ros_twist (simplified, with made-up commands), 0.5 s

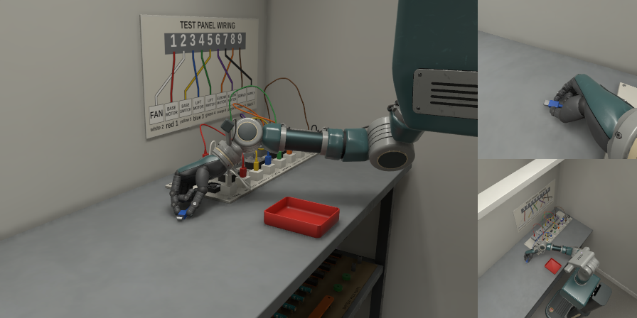R 554 -17 16, -18 60 -78, 96 29 0, 4, tips 15 34 125, 15 61 125, 7 43 74, -10 40 66, -21 39 59. Base. Camera -36 701 399, 51 -81 -28, -84 -53 1

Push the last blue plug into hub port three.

twist: {linear: {x: 0.000, y: 0.001, z: 0.020}, angular: {x: 0.00, y: 0.00, z: 0.00}}
gripper: {position: 0.000}
thumb: {thumb_x: 0.002, thumb_y: 0.014, thumb_z: -0.007}
index: {index_x: 0.002, index_y: -0.014, index_z: -0.005}
middle: {middle_x: 0.000, middle_y: 0.000, middle_z: -0.010}
ring: {ring_x: 0.000, ring_y: 0.000, ring_z: -0.010}
little: {little_x: 0.001, little_y: 0.000, little_z: -0.008}
cmd_vel: {linear: {x: 0.000, y: 0.000}, angular: {z: 0.000}}
